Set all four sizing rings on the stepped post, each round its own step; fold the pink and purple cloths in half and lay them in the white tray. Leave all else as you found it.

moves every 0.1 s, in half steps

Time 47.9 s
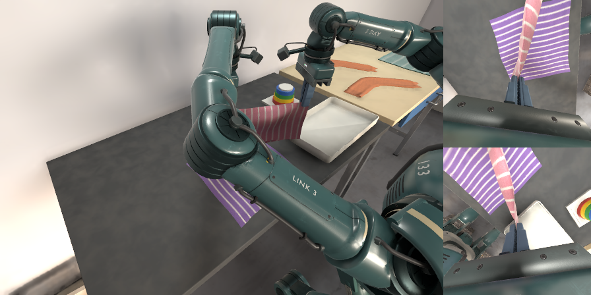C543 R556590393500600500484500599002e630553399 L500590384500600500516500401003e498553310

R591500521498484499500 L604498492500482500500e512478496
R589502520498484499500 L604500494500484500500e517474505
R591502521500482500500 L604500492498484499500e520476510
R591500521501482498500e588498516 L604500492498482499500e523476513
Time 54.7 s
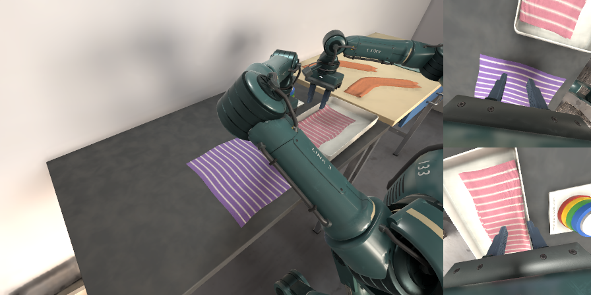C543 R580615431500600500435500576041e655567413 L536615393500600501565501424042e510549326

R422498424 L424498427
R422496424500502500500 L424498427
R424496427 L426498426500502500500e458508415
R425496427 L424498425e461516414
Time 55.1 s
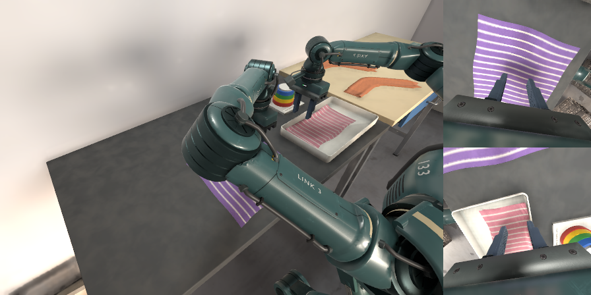C543 R566615416500600500436500577041e641565410 L521615379500600501564500423042e499551307

R424496425 L424498425e458538415
R424496425500502500500 L424498427e462546416
R424498425 L424498427500502500500e473540416
R426498426501502503500 L425498427
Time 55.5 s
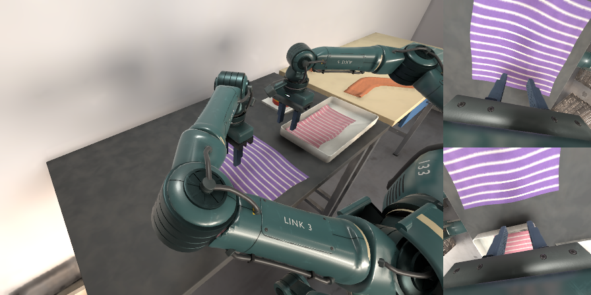C543 R547614397501600500437501578041e625564402 L502614361500600501563500422042e491559288

R431498430 L430500432497502501500
R441500442 L439502442
R464512466 L464512466
R487524489 L487522489e494524489
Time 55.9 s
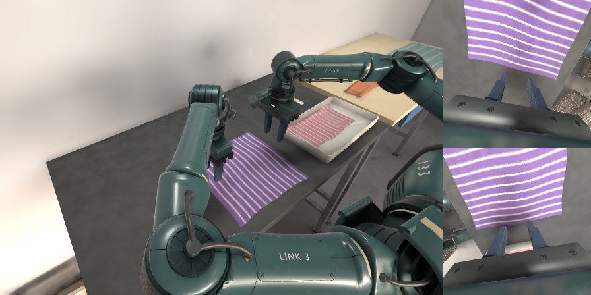C543 R537615387500600500437500578041e613565393 L492615351500600500563500422042e489567275

R500518500 L498516499
hold
R500500500
hold
hold
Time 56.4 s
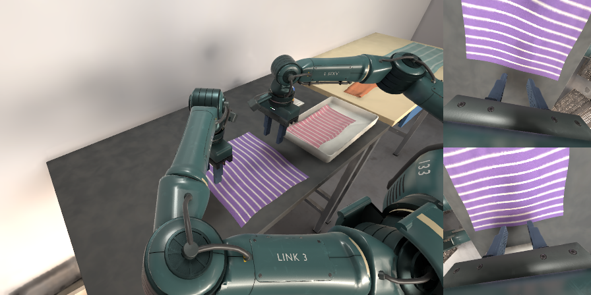C543 R537617387500600500437500578041e613566393 L492617351500600500563500422042e488569275

hold
R506520502500502500500 L504520506500502500500
R509540504500504500500 L507540514500504500500
R513560505500506500500 L509560516500506500500
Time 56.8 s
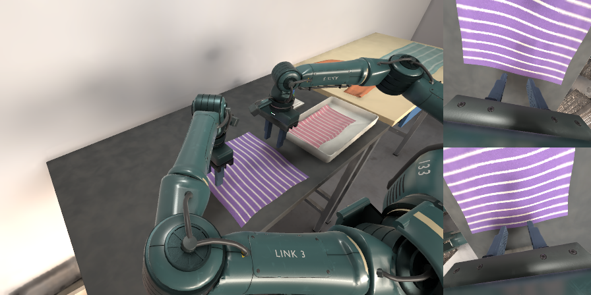C543 R538623387500600500439500579041e614568395 L493623353500600500561500421042e488570277

R513566505500506500500 L509566514500506500500e492524514
R509558504 L505556509
R504538501500502500500 L501538503
R500520500 L500520500
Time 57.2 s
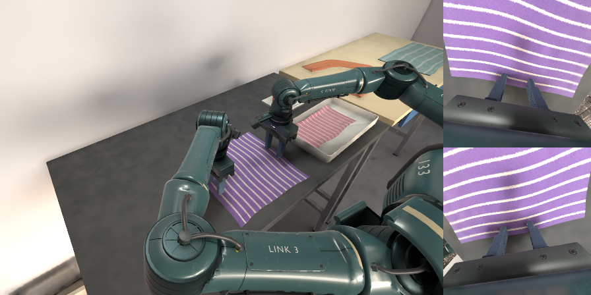C543 R540634388500600500441500581041e615573398 L494634354500600499559500419042e486574279

hold
hold
hold
R500502500 L500502500
L500504500
R500504500
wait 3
R500504500498500499490 L500504500500500500490
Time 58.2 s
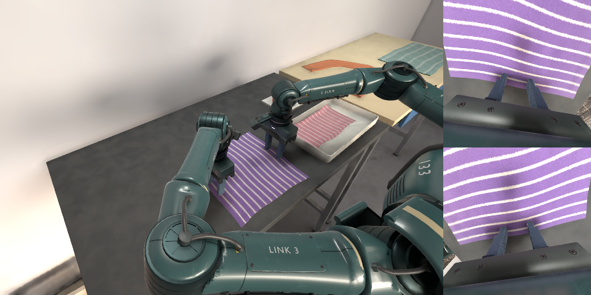C543 R540634388500600500441499581041e615574398 L494634354500600500559500419041e486574279

R500504500498500499490 L500506500500500500490
R500504500500500500490 L500504500501500498490
R501504498501500498490 L501504498499500497490
R501504498501500498490 L500504500498500499490
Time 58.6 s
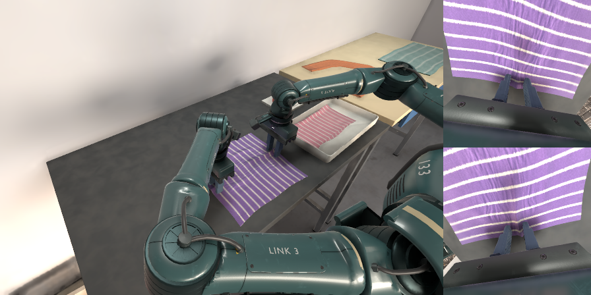C543 R540634388500600500441500581022e615574398 L494634354500600501559500419023e486574279

R500504500498500499490 L500506500498500499490
R500504500 L501504498500500500490
R500504500500500500497 L501504498
L501506498498500499497
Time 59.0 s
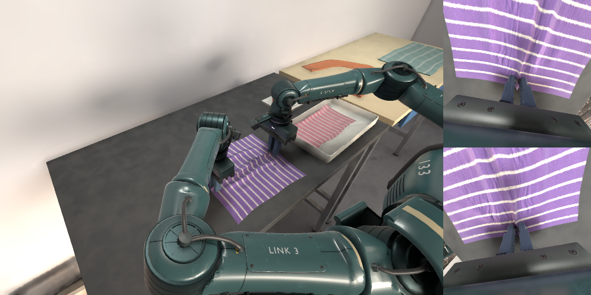C543 R540634388500600500441500581011e615574398 L494634354499600501559501419012e486574279

hold
R500504500498500499495 L500504500499500497495
R500502500498500499495 L500502500501500498495
R501500498 L501500498500500500500
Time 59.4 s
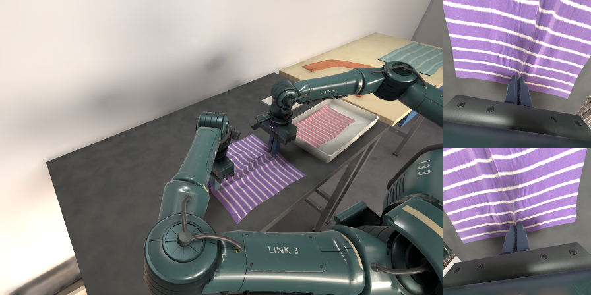C543 R540634388500600500441500581003e615574398 L494634354500600500559500419002e486574279

R501498498 L501498498
R500492500 L500494500
R500478500 L500480500
R500470500 L500470500
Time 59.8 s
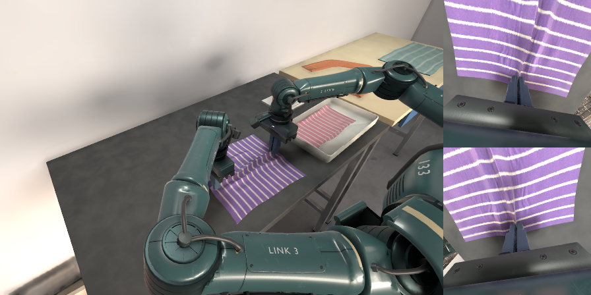C543 R540632388500600500441500581002e615573398 L494632354500600500559500419002e486574279

R500478500 L500476500
hold
R500500500
hold
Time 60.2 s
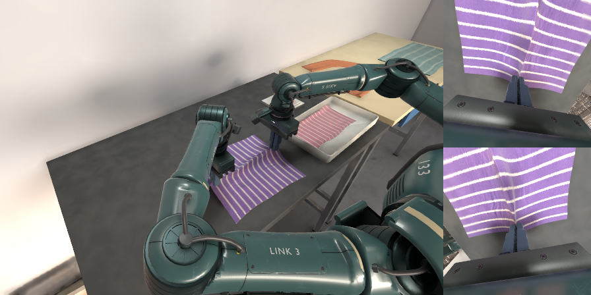C543 R540629388500600500441500581002e615571398 L494629354500600500559500419002e487573279

R500496500 L500498500
R500480500 L500480500
R500458500 L500458500
R500432500 L500434500
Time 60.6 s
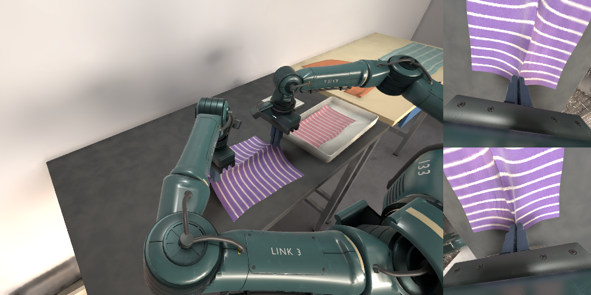C543 R540623388500600500441500581002e615569397 L494623354500600500559500419002e487572279

R500414500 L497416501
R500404500 L497406501e510464508
R504404501 L502404501e513458511
R516408504 L516408502
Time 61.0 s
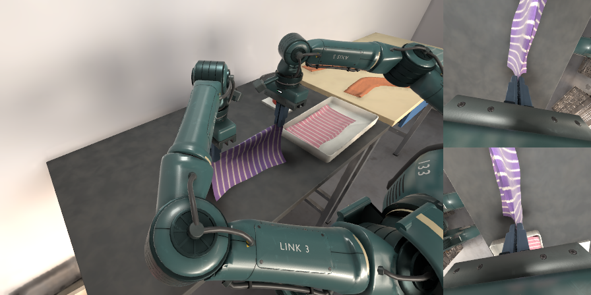C543 R540605388500600500441500581002e615561393 L494605354500600500559500419002e489565280

R533416509500498500500e526454495 L534416507
R559440515 L561440515
R583466520500498500500 L583464520500498500500
R594486524500498500500 L595486520
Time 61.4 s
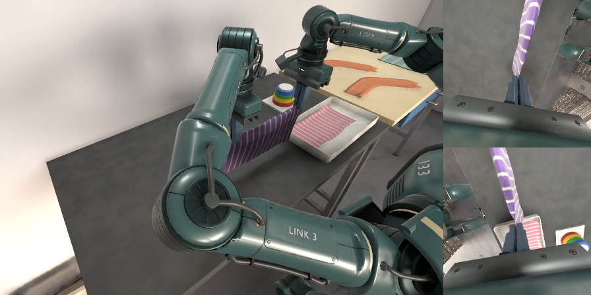C543 R555591392500600500440500580002e626553397 L509591358500600500560500420002e492557285

R596496525500498500500 L599496522500498500500e518466535
R596500523 L599500522500496500500e523462539
R596502523498498499500 L597500521e526462543
R596502523499496497500 L599500522e529464546
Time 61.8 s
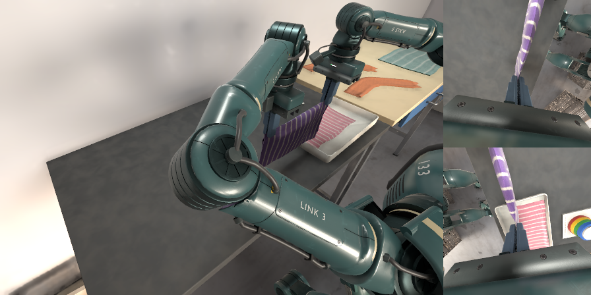C543 R576591397500600500439500579002e647553406 L531591362499600500561500421002e496549294

R596502523 L599500522501498498500
R594500522500498500500 L597500521500496500500
R596500525500498500500 L599500522
R596500525e592514500 L599500522501498498500e548466553
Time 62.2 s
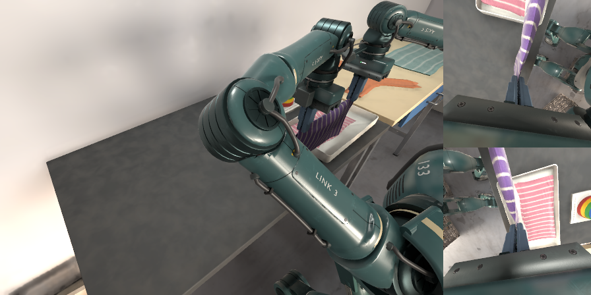C543 R597591403500600500437499578002e667556409 L553591367499600500563500422002e505542306

R594500522498496499500e590514495 L597500521501498498500e553466551
R597500521e592510485 L599498522501498498500e558470553
R598502524501498498500e591510476 L601500523501498498500e562474555
R594500524501498498500e585518476 L597500521500496500500e567478553
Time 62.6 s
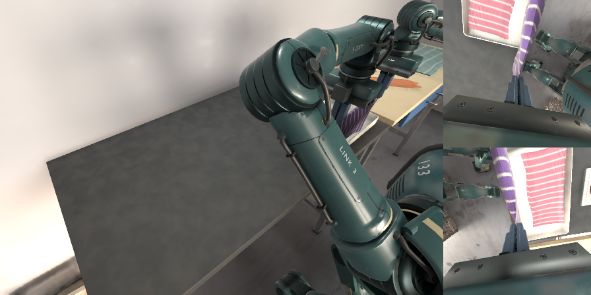C543 R618591408500600500436500577002e688558406 L574591372500600500564500423002e517535318

R594500522e581528476 L599500522e572482552
R596502523500498500500e577534474 L599500522e573486548
R588506526500496500500e569536473 L590504523501498498500e571492543
R552526536 L551524533
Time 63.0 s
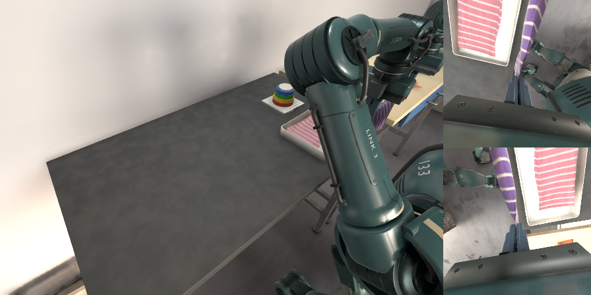C543 R637592414499600500434499575002e705566400 L595592376500600500566500425002e534532329

R508546546 L508546546
R474550550 L473552552
R461544549 L461544549
R457538550 L457538548
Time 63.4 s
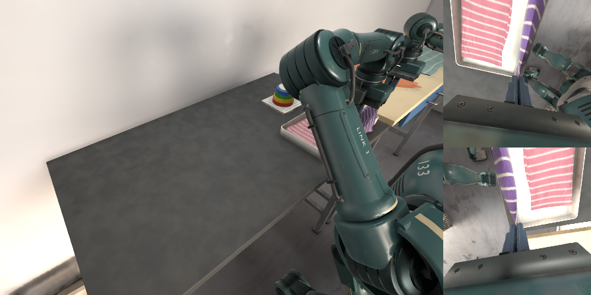C543 R633601423500600500434500575002e703569403 L590601386500600500566500425002e534537336

R457536550 L454536551
R457536550 L455536549
R459538548e457500522 L457538548e493524519
R463538544 L461538545
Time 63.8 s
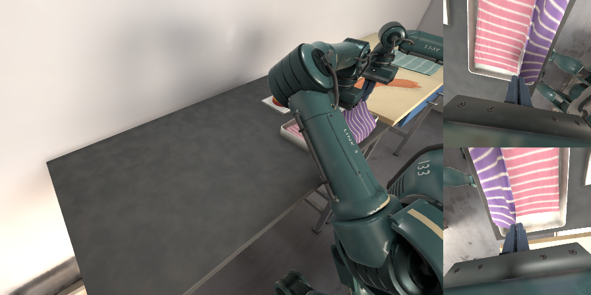C543 R622610435500600500434500575002e693570408 L580610398500600500566500425002e531544340

R467538541 L465538540
R469540535 L469538535500498500500
R472540534 L472540532
R473538530 L473540530
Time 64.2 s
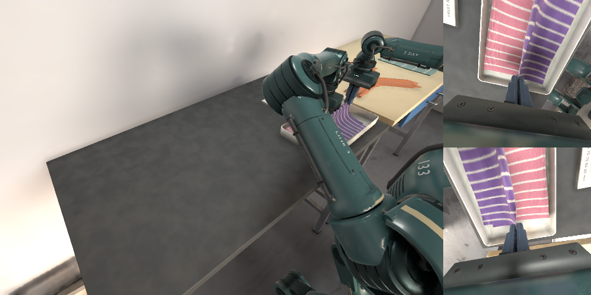C543 R616619443500600500434500575002e685572412 L573619406500600500566500425002e530550344

R475540531 L473540530
R475540531501500498500 L474540528
R476540529 L476540529
R478536523 L479536526
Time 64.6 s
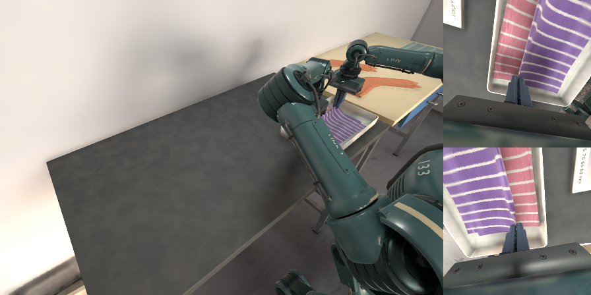C543 R610628449501600500434501575002e678576414 L567628412500600500566499425002e529557348

R484528519 L484528519
R491514512 L489514511
hold
hold
hold
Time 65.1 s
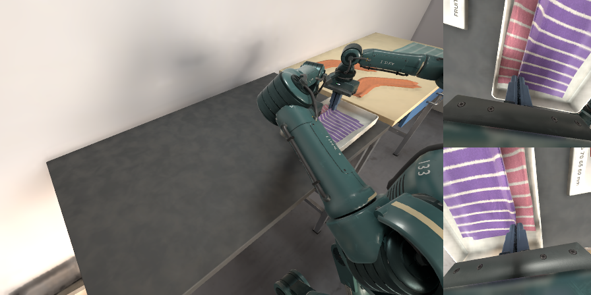C543 R608630451500600500434500575002e675577415 L565630414500600500566500425002e529560349

L500500500
hold
R500500500500500500512 L500500500500500500513
R500498500 L500498500
R500496500 L500496500
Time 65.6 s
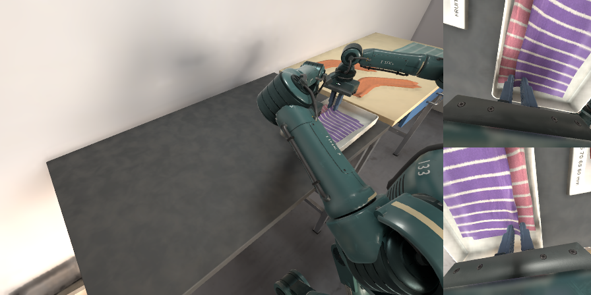C543 R608630451500600500434500575013e675577415 L565630414500600500566500425015e529560349

hold
R500496500 L500494500
R500492500 L500492500
R500482500 L500482500
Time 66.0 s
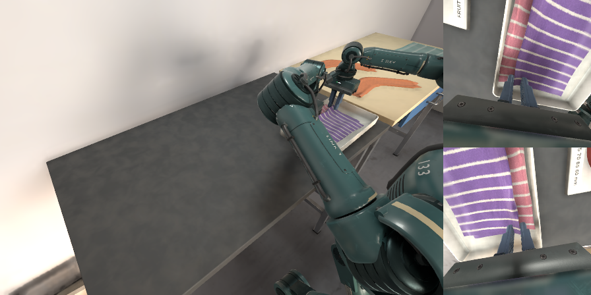C543 R608628451500600500434500575014e675577415 L565629414500600500566500425015e529559349

R498468499 L500468500
R502448494 L505448493
R508426484e510464491 L508428484e507460481
R519426462499500502535e529464486 L519426462500500500535
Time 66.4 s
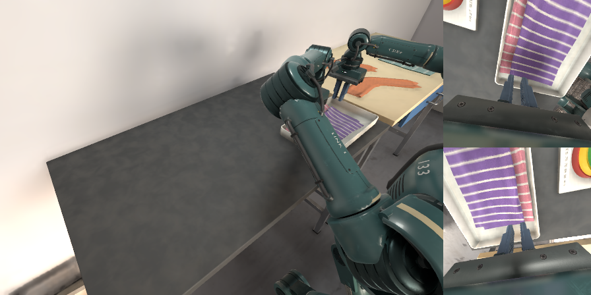C543 R609616449500600500434500575016e675572414 L567616412500600500566500425015e530554347

R532440435 L535440434
R543456418 L543456418
R545460413 L547460413
R543464414 L545462414
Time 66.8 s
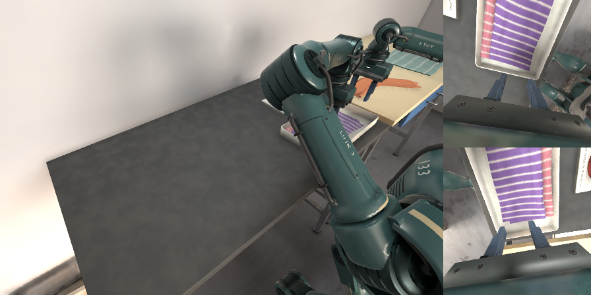C543 R618607433500600500434500575047e688568410 L575607396500600501566500425044e527543337

R541466419 L542466420e501460460
R533472433 L534472436
R523480453 L524480456
R512490475 L514490475
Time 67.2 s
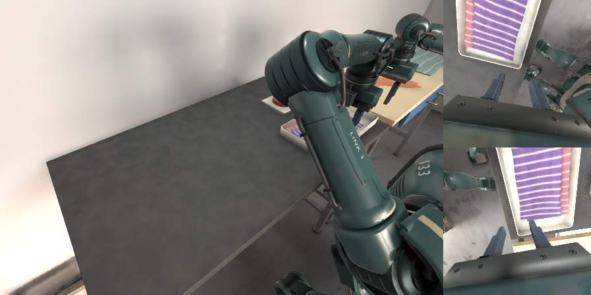C543 R625601419500600500434500575049e697567406 L582601382500600500566500425050e527536330

R506496491
Re501492496 L501500498
L500500500
hold
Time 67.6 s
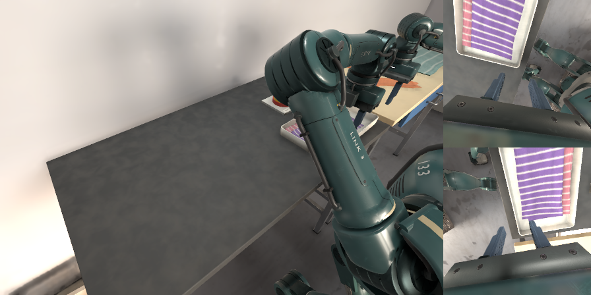C543 R626600418500600500434500575049e698566405 L583600381500600500566500425050e527536330

hold
hold
hold
hold
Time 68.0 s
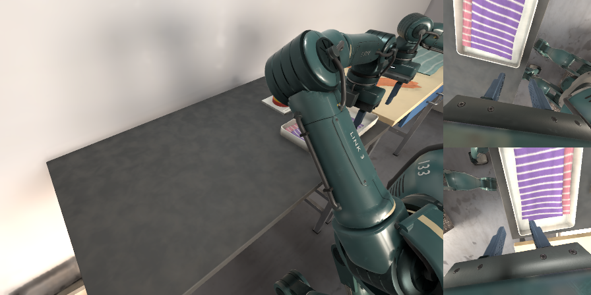C543 R626600418500600500434500575049e698566405 L583600381501600500566500425050e528536330

hold
hold
hold
hold
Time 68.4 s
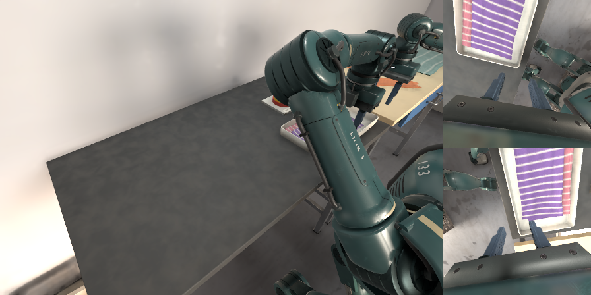C543 R626600418500600500434500575049e698566405 L583600381501600500566500425050e528536330

done
